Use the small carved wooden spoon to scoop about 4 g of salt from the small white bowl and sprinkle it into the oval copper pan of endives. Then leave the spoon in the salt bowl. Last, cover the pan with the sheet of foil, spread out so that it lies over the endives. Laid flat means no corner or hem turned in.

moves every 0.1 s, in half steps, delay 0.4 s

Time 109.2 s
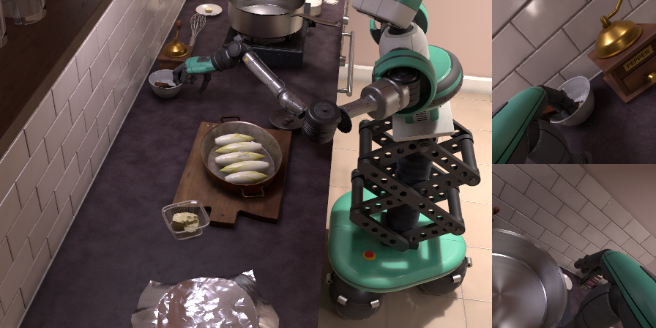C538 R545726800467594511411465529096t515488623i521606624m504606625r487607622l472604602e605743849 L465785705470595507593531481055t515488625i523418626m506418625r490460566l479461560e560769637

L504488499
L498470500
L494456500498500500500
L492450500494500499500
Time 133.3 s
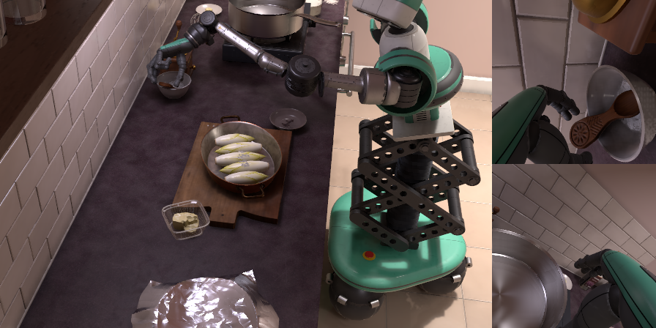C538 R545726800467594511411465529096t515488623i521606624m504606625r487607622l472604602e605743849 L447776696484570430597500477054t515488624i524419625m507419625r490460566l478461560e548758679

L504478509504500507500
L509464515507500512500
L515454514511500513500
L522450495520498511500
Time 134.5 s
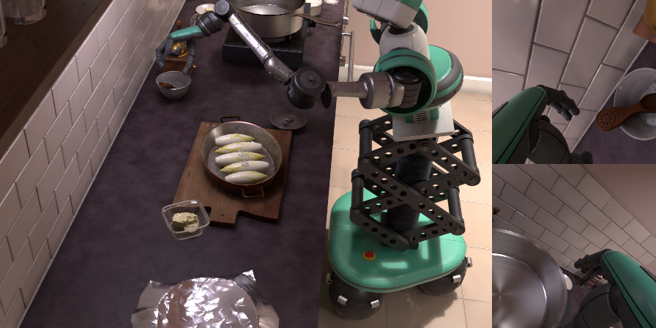C538 R545726799467594511411465529096t515488623i521606624m504606625r487607622l472604602e605743849 L456760690476586456597518482054t515488624i524419625m507419625r490460566l478461560e551759656

L546468415534492505500
L547476405528490505500
L544482400521486507500
L543492397513482507500
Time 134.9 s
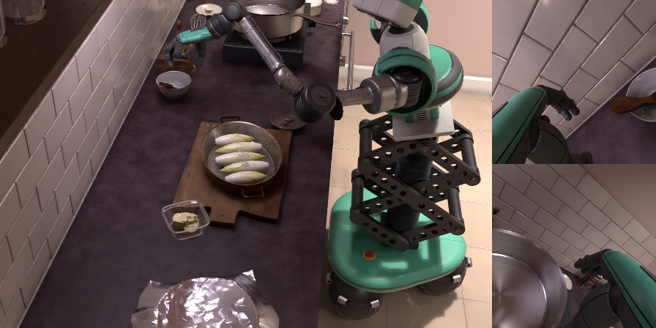C538 R545726800467594511411465529096t515488623i521606624m504606625r487607622l472604602e605743849 L464753678474595481596524490054t515488624i524419625m507419625r490460566l478461560e558761641

L540498399504480507500
L538502398498480508500e564502442
L536504398496480507500
L536504398498480508500
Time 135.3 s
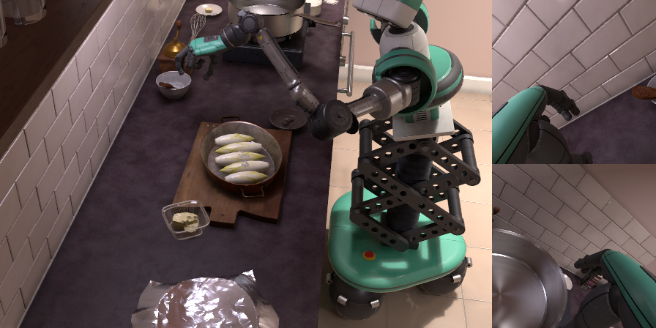C538 R545726800467594511411465529096t515488623i521606624m504606625r487607622l472604602e605743849 L473748658470595496595531503054t515488624i524419625m507419625r490460566l478461560e568765626

L536504398498480508500
L536504398498478508500
L536504398498478508500
L536504398496478507500
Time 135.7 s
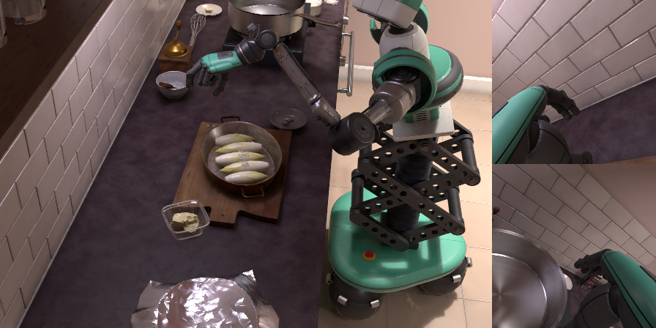C538 R545726800467594511411465529096t515488623i521606624m504606625r487607622l472604602e605743849 L482749634464593490591537518054t515488624i524419625m507419625r490460566l478461560e582766615

L536504398496478509500
L536504400498480510500
L536506400498480508500
L536506400498478508500
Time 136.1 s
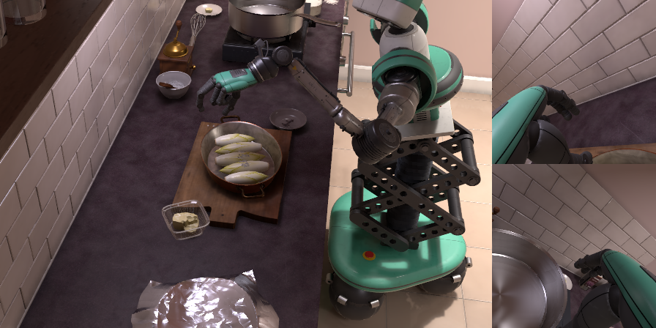C538 R545726800467594511411465529096t515488623i521606624m504606625r487607622l472604602e605743849 L488750615461591484586542530054t515488624i524419625m507419625r490460566l478461560e598763608

L532510401496478509500e549480496
L527514402496480509500e540488498
L525516403496482507500
L522520406494482507500
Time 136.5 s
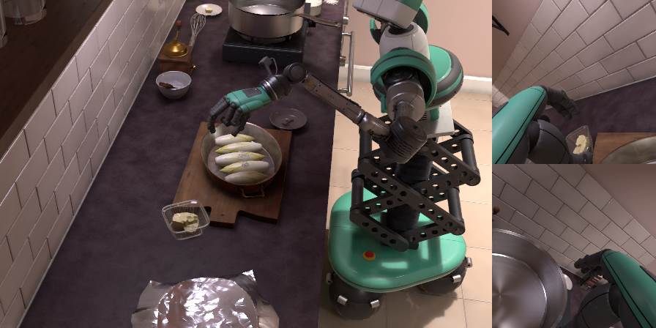C538 R545726800467594511411465529096t515488623i521606624m504606625r487607622l472604602e605743849 L496751593459588476578548541054t515488624i524419625m507419625r490460566l478461560e612757605

L517522409492482508500
L514526413492482508500
L512528414494484507500
L510530414492484506500
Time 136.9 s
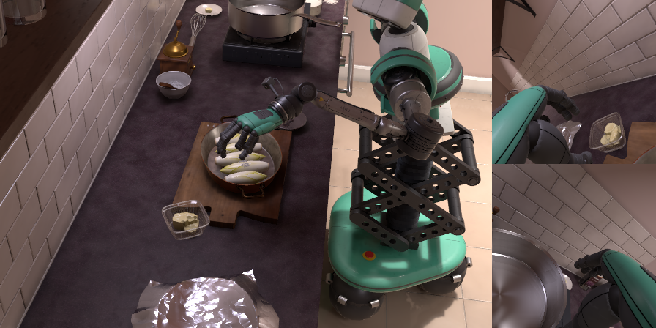C538 R545726800467594511411465529096t515488623i521606624m504606625r487607622l472604602e605743849 L501753572457584468568554550054t515488624i524419625m507419625r490460566l478461560e620755604

L507532415492484506500
L507532417492484506500
L505532417492484508500
L507532417492484508500
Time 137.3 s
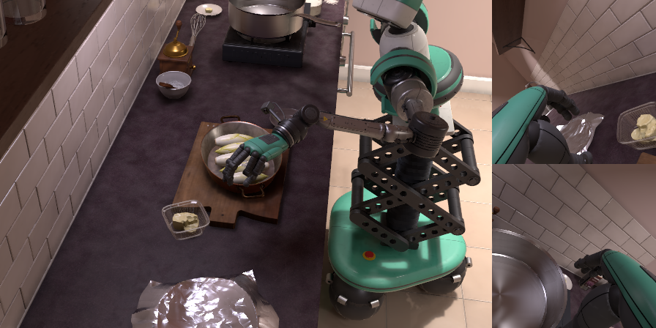C538 R545726800467594511411465529096t515488623i521606624m504606625r487607622l472604602e605743849 L504759553458580458559559555054t515488624i524419625m507419625r490460566l478461560e620754604

L507532417492484506500
L507530417490484506500
L505532417490484506500
L505530417492484508500
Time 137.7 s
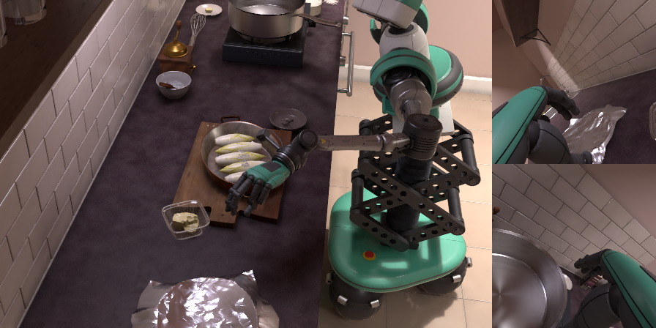C538 R545726800467594511411465529096t515488623i521606624m504606625r487607622l472604602e605743849 L506766533459575448548566558054t515488624i524419625m507419625r490460566l478461560e616757604

L504528419492484508500
L503522433492488506500
L502516451495490505500
L503508474
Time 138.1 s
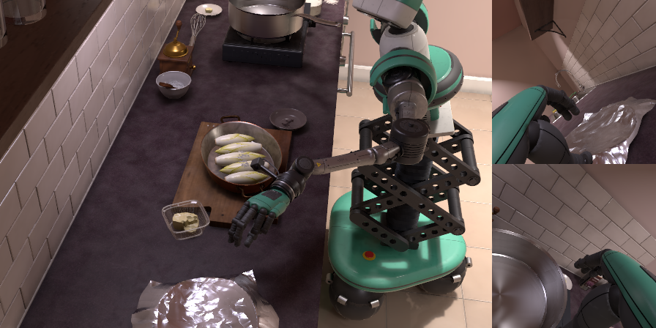C538 R545726800467594511411465529096t515488623i521606624m504606625r487607622l472604602e605743849 L507772518462571441540570559054t515488624i524419625m507419625r490460566l478461560e606762605

hold
hold
hold
hold
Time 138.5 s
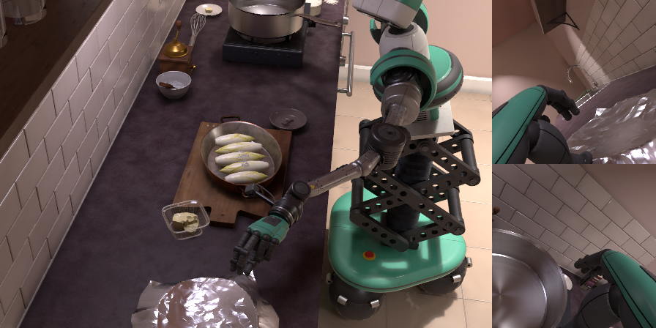C538 R545726800467594511411465529096t515488623i521606624m504606625r487607622l472604602e605743849 L508778504464567435532574559054t515488624i524419625m507419625r490460566l478461560e594767609

L500502500
L500506500
L500508500
L500510500
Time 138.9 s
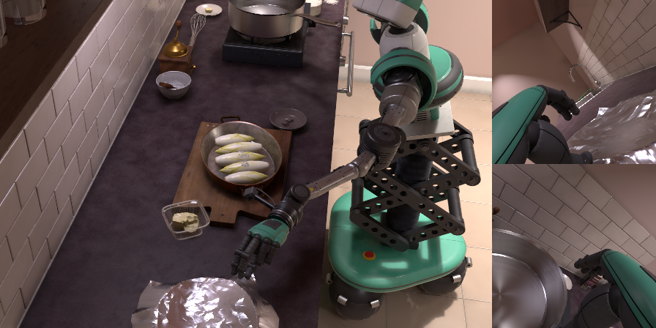C538 R545726800467594511411465529096t515488623i521606624m504606625r487607622l472604602e605743849 L508777504465567435532574559054t515488624i524419625m507419625r490460566l478461560e594767609

L500510500
L500512500
L500512500
L502510500
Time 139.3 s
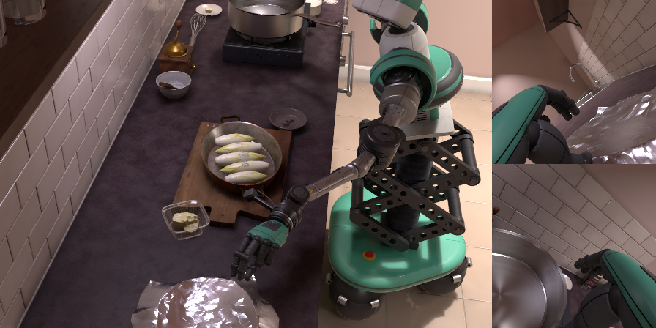C538 R545726800467594511411465529096t515488623i521606624m504606625r487607622l472604602e605743849 L508779504465567435532574559054t515488624i524419625m507419625r490460566l478461560e594768609

L502510500
L502510500
L500512500
L500512500
